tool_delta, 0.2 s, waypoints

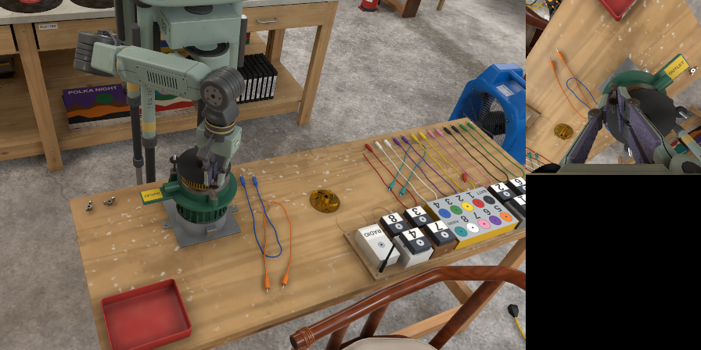R -11 772 795, 0 100 0, -93 0 37, 12. Base. Camera 998, 9 69 72, 99 -13 0

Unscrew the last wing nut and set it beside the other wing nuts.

R500503476500500500496 B500500500
